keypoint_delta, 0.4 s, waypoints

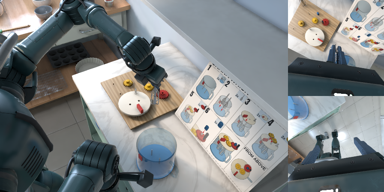R -79 604 215, 0 100 0, 25 0 -97, 110. L 42 611 619, 29 91 31, 74 -1 -67, 7. Base. Camera 1746, 0 74 68, 100 0 0

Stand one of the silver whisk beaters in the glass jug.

R500500500500500500500500500 L510500400495500505505500495 B500500500
